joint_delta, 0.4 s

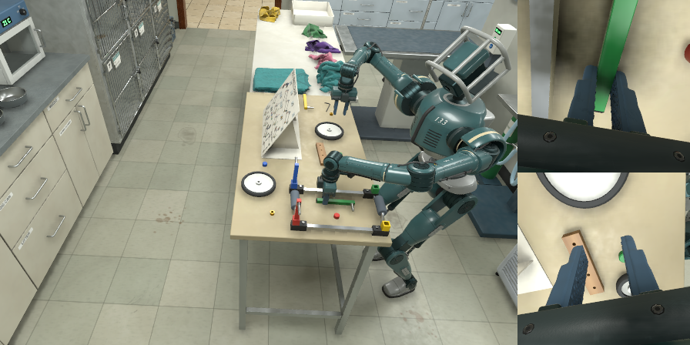R joints 135 69 -120 122 -71 93 156, 359 -299 996, 0 0 -100, -96 29 0, 34. L joints 92 17 -106 66 -81 77 -149, 561 94 837, -1 0 -100, 30 96 -1, 15. Torso joints 326. Base. Camera 1106 1031 1882, -20 -73 -66, -97 23 4

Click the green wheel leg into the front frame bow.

R494453551520513458410501 L526525542518565542570485 B500500500
